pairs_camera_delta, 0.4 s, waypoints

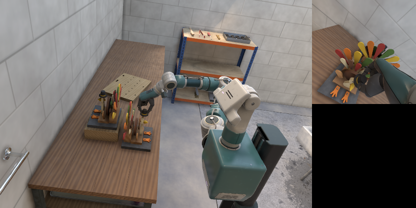R -62 36 1315, -13 82 55, -99 -14 -2, 11, tips 16 29 124, 16 64 125, 7 45 63, -10 43 56, -22 42 51. Base. Camera 960, 13 -83 -54

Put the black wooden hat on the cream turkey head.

position x=-2 y=+1 z=+1 rotation rx=-0.8 ry=+0.1 rz=-0.4 grip=-11 thumb thumb_x=+1 thumb_y=+12 thumb_z=-3 index index_x=+2 index_y=-12 index_z=-4 middle middle_x=+0 middle_y=-1 middle_z=+0 ring ring_x=+0 ring_y=+0 ring_z=+0 little little_x=+1 little_y=+0 little_z=+0 | base forward=+0 left=+0 turn_left=+0.0
